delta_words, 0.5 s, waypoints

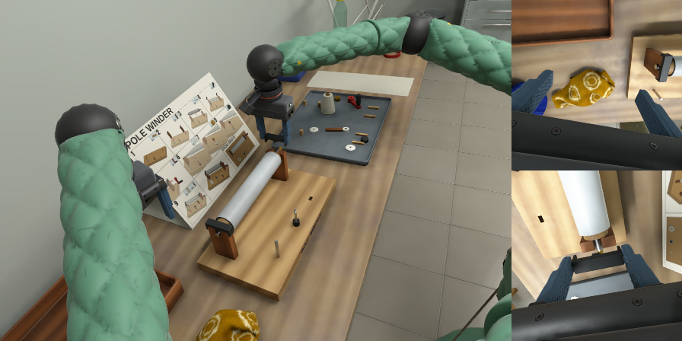R -21 549 807, 1 100 0, -87 1 49, 64. L -266 454 416, 0 100 0, 69 0 73, 110. Base. Camera 732, -9 63 77, 99 13 0

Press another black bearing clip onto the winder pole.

R left 6 down 17 near 5 ccw 2 close 10 L right 1 up 1 away 1 tipaway 0 B500500500
